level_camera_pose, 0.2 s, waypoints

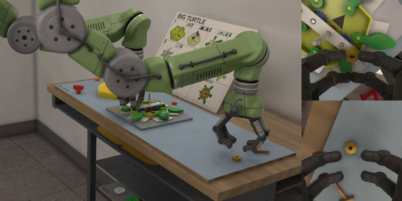R 248 486 1122, 0 100 0, -90 0 44, 27, tips 18 -21 130, 18 21 131, -18 22 131, -18 -21 131. L -34 481 1388, 0 100 0, -26 0 -97, 15, tips 18 15 130, 18 -15 131, -18 -7 127, -18 6 127. Base. Camera 522, 2 31 95, 100 -5 0
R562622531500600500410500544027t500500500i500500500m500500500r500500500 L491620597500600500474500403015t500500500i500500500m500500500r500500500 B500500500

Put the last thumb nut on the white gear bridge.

R562622530r500501500 L492620598500600500455500411000t500494497i500509496m500501500r500501500
